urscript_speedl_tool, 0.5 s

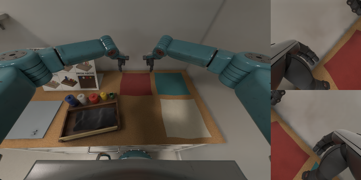R 98 393 510, -1 100 1, -14 -1 99, 55, tips 15 11 124, 21 82 125, 5 82 125. L -92 393 512, 0 100 2, -14 2 -99, 56, tips 15 -12 124, 21 -82 126, 4 -82 126. Base. Head 0 52. Camera 1358, 0 79 62, 100 0 0

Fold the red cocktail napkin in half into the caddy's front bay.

speedl(in_tool([0.000, -0.001, 0.030, 0.00, 0.00, 0.00]), a=5) # right
rq_move(108) # right
set_thumb([0.000, 0.000, 0.000]) # right
set_index([0.000, 0.000, 0.000]) # right
set_middle([0.000, 0.000, 0.000]) # right
speedl(in_tool([0.000, 0.001, 0.030, 0.00, 0.00, 0.00]), a=5) # left
rq_move(106) # left
set_thumb([0.000, 0.000, 0.000]) # left
set_index([0.000, 0.000, 0.000]) # left
set_middle([0.000, 0.000, 0.000]) # left
set_base([0.000, 0.000, 0.000])
set_head([0.00, 0.00])
